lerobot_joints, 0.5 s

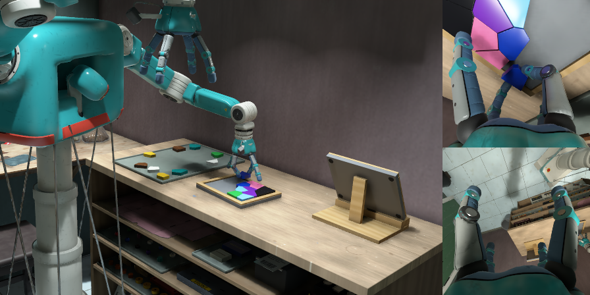R joints 108 59 -81 69 -69 105 125, 523 -294 504, 0 0 -100, 0 100 0, 126, tips 0 -73 123, 72 0 123, 0 72 123, -72 0 123. L joints 18 55 -26 86 -124 81 -105, 423 472 49, 5 2 -100, -53 -85 -4, 28, tips 0 20 123, 83 0 118, 0 -21 123, -85 0 118. Torso joints 579. Base. Camera 985 -1274 676, -33 90 -28, 93 36 5
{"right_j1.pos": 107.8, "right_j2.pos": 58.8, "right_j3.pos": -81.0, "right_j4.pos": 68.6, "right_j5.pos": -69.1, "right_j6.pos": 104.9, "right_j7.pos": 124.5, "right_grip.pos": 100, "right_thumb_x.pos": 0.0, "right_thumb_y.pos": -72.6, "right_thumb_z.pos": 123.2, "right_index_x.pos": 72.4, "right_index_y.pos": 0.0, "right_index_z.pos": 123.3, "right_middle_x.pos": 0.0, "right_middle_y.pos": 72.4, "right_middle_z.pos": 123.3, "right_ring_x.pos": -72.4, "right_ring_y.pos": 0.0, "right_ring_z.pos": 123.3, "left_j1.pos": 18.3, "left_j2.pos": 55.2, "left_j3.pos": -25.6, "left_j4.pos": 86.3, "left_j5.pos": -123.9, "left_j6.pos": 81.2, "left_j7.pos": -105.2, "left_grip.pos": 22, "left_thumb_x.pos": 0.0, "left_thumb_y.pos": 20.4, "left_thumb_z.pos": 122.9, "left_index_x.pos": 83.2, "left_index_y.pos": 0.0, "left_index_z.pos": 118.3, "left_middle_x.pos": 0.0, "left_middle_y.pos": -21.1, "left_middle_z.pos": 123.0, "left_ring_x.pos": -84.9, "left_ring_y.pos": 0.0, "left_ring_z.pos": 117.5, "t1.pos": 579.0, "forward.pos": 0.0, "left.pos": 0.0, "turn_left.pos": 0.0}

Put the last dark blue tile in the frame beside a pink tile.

{"right_j1.pos": 107.8, "right_j2.pos": 58.8, "right_j3.pos": -81.0, "right_j4.pos": 68.6, "right_j5.pos": -69.2, "right_j6.pos": 104.9, "right_j7.pos": 124.5, "right_grip.pos": 100, "right_thumb_x.pos": 0.0, "right_thumb_y.pos": -72.5, "right_thumb_z.pos": 123.2, "right_index_x.pos": 72.3, "right_index_y.pos": 0.0, "right_index_z.pos": 123.3, "right_middle_x.pos": 0.0, "right_middle_y.pos": 72.3, "right_middle_z.pos": 123.3, "right_ring_x.pos": -72.3, "right_ring_y.pos": 0.0, "right_ring_z.pos": 123.3, "left_j1.pos": 19.3, "left_j2.pos": 53.6, "left_j3.pos": -27.2, "left_j4.pos": 82.9, "left_j5.pos": -125.0, "left_j6.pos": 79.7, "left_j7.pos": -106.2, "left_grip.pos": 10, "left_thumb_x.pos": 0.0, "left_thumb_y.pos": 16.8, "left_thumb_z.pos": 121.2, "left_index_x.pos": 83.1, "left_index_y.pos": 0.0, "left_index_z.pos": 118.4, "left_middle_x.pos": 0.0, "left_middle_y.pos": -14.1, "left_middle_z.pos": 120.3, "left_ring_x.pos": -88.7, "left_ring_y.pos": 0.0, "left_ring_z.pos": 114.7, "t1.pos": 579.0, "forward.pos": 0.0, "left.pos": 0.1, "turn_left.pos": 0.0}
